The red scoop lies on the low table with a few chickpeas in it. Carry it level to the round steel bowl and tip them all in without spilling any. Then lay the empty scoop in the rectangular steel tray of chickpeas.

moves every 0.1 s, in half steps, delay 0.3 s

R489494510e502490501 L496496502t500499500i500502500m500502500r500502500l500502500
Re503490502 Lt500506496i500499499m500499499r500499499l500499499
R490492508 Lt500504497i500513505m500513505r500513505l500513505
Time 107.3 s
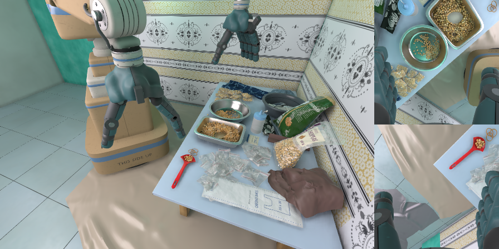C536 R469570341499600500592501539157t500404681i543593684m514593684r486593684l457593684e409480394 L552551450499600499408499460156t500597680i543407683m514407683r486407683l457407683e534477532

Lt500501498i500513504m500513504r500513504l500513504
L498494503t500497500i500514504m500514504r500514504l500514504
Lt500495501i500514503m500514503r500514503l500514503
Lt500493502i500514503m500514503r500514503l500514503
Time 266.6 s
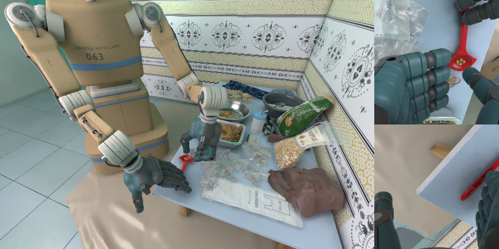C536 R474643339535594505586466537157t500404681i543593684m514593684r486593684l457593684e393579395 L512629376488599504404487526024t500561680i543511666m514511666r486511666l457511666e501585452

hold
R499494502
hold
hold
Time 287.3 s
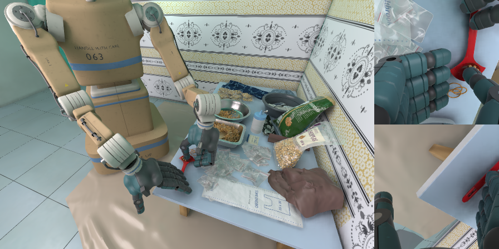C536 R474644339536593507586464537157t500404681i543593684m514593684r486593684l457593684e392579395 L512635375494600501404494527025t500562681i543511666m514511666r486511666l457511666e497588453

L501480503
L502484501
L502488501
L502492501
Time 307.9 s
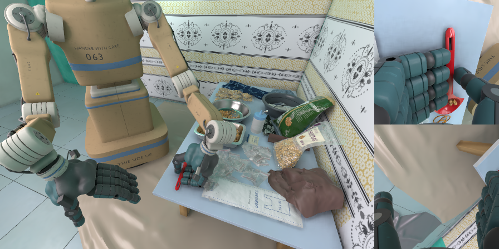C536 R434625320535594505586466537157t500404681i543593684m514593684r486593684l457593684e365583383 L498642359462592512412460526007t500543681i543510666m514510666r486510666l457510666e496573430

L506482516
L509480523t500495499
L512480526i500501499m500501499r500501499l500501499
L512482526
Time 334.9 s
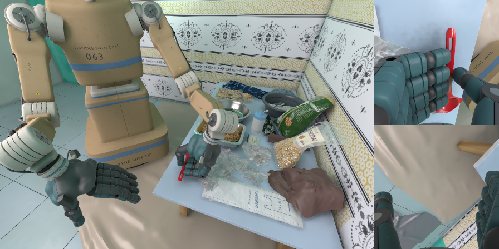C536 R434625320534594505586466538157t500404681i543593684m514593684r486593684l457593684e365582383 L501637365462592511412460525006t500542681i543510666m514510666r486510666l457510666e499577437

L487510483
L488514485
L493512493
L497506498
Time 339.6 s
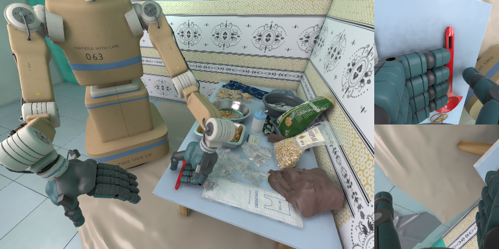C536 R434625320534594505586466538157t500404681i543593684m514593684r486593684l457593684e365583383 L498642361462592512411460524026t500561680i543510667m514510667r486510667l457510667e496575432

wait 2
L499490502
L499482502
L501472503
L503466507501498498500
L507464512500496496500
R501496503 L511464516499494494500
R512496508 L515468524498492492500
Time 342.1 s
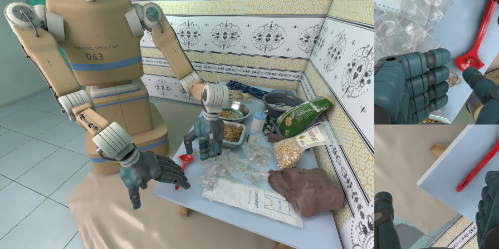C536 R473636339534594505586466537157t500404681i543593684m514593684r486593684l457593684e393579395 L515630380489599501401489501026t500561680i543510667m514510667r486510667l457510667e504586458

L499496502
hold
hold
hold
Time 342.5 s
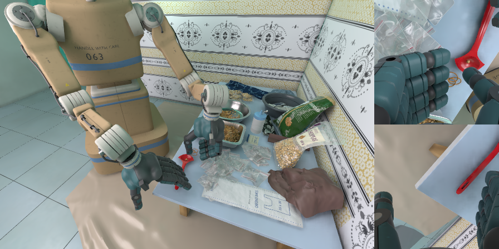C536 R473638339534594506586466537157t500404681i543593684m514593684r486593684l457593684e393579395 L515630380489599501401489501026t500561680i543510667m514510667r486510667l457510667e504586458

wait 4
R499498502
R498504503
R498506503
R498508503
R499508502
R497508501
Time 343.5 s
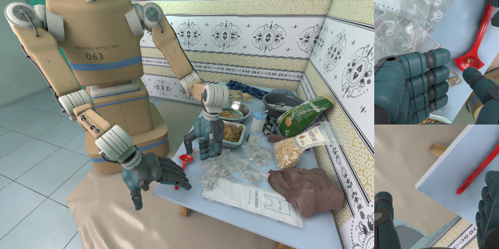C536 R473639339535594506586466537157t500404681i543593684m514593684r486593684l457593684e393579395 L515630380489599501401489501026t500561680i543510667m514510667r486510667l457510667e504586458

R497506501
R496506502
R498506503
R499504502
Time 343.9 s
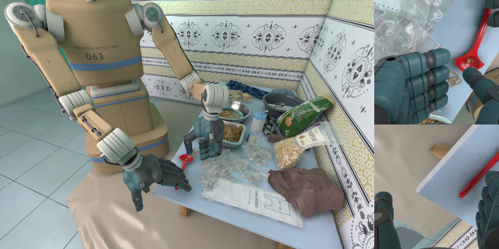C536 R473641339535594506586466537157t500404681i543593684m514593684r486593684l457593684e392579395 L515630380489599501401489501026t500561680i543510667m514510667r486510667l457510667e504586458

R499504502
R499504502
R497506501
R497496501
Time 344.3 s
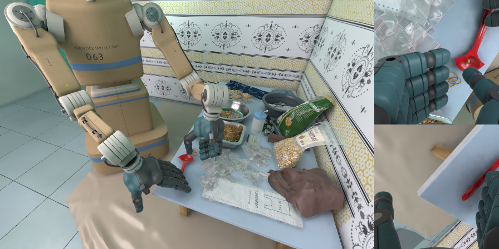C536 R473643339534594506586466537157t500404681i543593684m514593684r486593684l457593684e392579395 L515630380489599501401489501026t500561680i543510667m514510667r486510667l457510667e504586458

hold
hold
hold
hold
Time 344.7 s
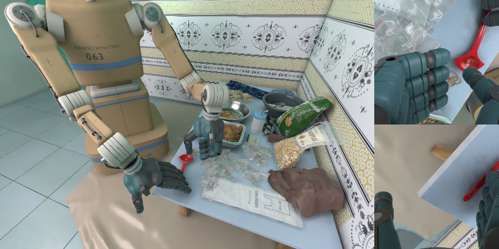C536 R473644339535593506586465537157t500404681i543594683m514594683r486594683l457594683e392579395 L515630380489599501401489501026t500561680i543510667m514510667r486510667l457510667e504586458

hold
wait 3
R499500502
R499502502
R499502502i500499501
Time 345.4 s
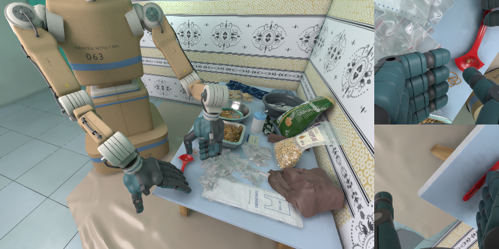C536 R473644339535594506586466537157t500404681i543594683m514594683r486594683l457594683e392579395 L515630380489599501401489501026t500561680i543510667m514510667r486510667l457510667e504586458

R496502502
R496502502
Ri500498501
R499500502
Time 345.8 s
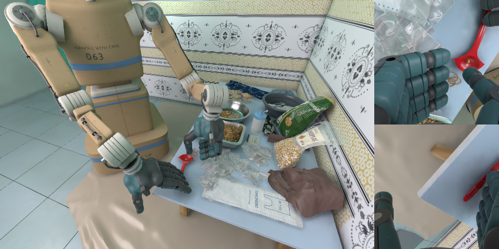C536 R473644339535593506586465537157t500404681i543594683m514594683r486594683l457594683e392579395 L515630380489599501401489501026t500561680i543510667m514510667r486510667l457510667e504586458

hold
Ri500497501
hold
hold
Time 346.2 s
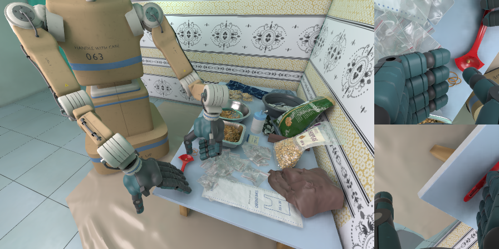C536 R473644339536593507586465537157t500404681i543594683m514594683r486594683l457594683e392579395 L515630380489599501401489501026t500561680i543510667m514510667r486510667l457510667e504586458

R499502502
Ri500497501
hold
hold
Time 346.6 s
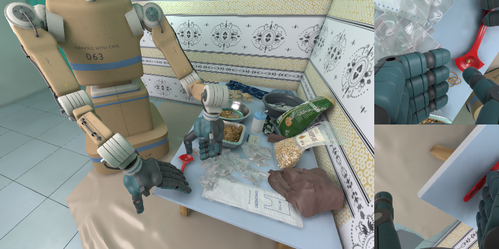C536 R473644339536593507586464537157t500404681i543594683m514594683r486594683l457594683e392579395 L515630380489599501401489501026t500561680i543510667m514510667r486510667l457510667e504586458

R496502502
hold
hold
Ri500496501
hold
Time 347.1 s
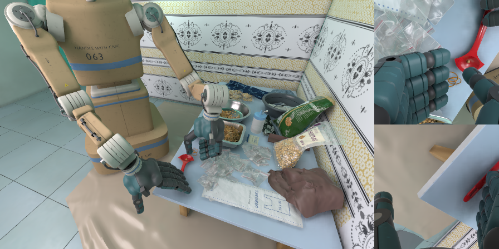C536 R473644339536593507586464537157t500404681i543594683m514594683r486594683l457594683e392579395 L515630380489599501401489501026t500561680i543510667m514510667r486510667l457510667e504586458

Ri500496502
R497502501496500502500
hold
Ri500495502
L499496502
L500496504501496498500
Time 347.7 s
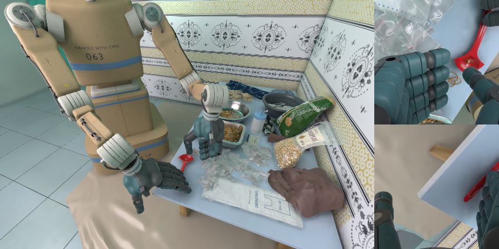C536 R473644339536593507586464537157t500404681i543594683m514594683r486594683l457594683e392579395 L515630380489599501401489501026t500561680i543510667m514510667r486510667l457510667e504586458

L499496509500488496500
L497494512500480493500
Ri500494502 L495496516501474491500
L495498518501472491500
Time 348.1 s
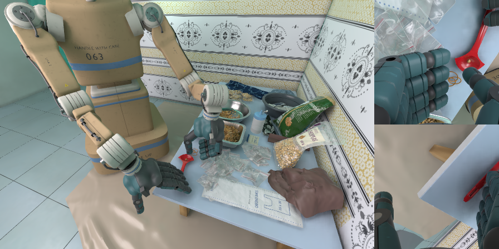C536 R473644339536593507586464537157t500404681i543594683m514594683r486594683l457594683e392579395 L515630381490600501401490497026t500561680i543510667m514510667r486510667l457510667e504586459

L495500518501470491500
L493500519503468492500
L489502517503470492500
L491504518502472489500
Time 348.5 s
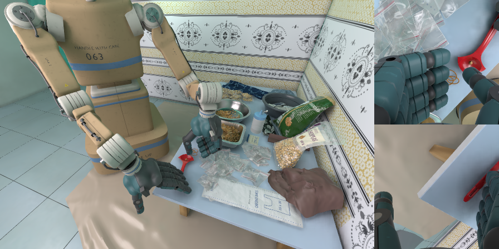C536 R473644339536593507586464537157t500404681i543594683m514594683r486594683l457594683e392579395 L515631385497600500403497476026t500561680i543510667m514510667r486510667l457510667e501589463

L491504513501476491500
L494506506
Ri500494503 L498506503
L499502502502500501500
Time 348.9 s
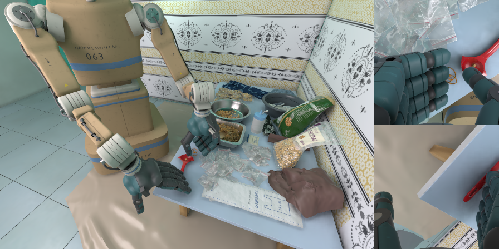C536 R473644339536593507586464537157t500404681i543594683m514594683r486594683l457594683e392579395 L513632388503600501410503456026t500561680i543510667m514510667r486510667l457510667e496592465

hold
Ri500493503
hold
hold
